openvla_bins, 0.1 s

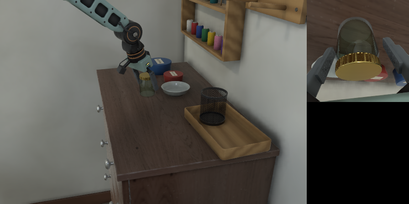R -22 -69 1176, 27 73 63, -70 -30 65, 80. Camera 487, -1 -90 -43

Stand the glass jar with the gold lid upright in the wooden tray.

128 128 128 128 128 128 127
